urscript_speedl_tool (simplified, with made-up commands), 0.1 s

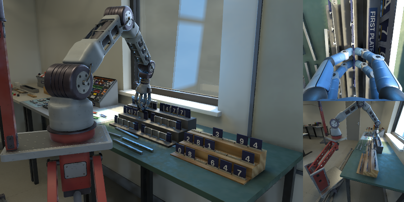R -60 379 1541, -12 98 13, 74 1 68, 0, tips 18 -7 146, 18 8 146, -18 9 146, -18 -6 146. Base. Camera 516, 0 22 98, 100 0 0

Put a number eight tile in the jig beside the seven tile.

speedl(in_tool([0.005, -0.007, 0.016, -0.04, -0.41, -0.01]), a=5)
rq_move(255)
set_thumb([0.000, 0.000, 0.000])
set_index([0.000, 0.000, 0.000])
set_middle([0.000, 0.000, 0.000])
set_ring([0.000, 0.000, 0.000])
set_base([0.000, 0.000, 0.00])
